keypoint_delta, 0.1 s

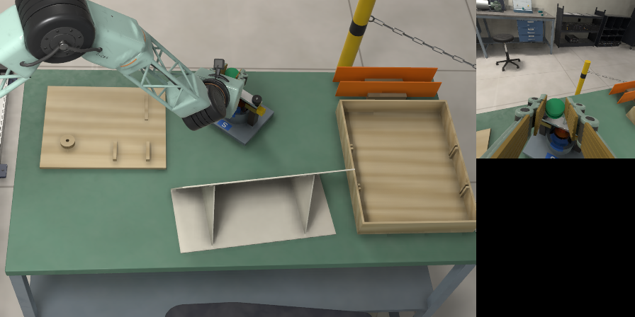R 143 1542 1287, 25 56 79, 95 2 -31, 38. Base. Camera 1740, 9 83 55, 99 -10 0

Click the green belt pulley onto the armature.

R522513496521499497499496500 B500500500
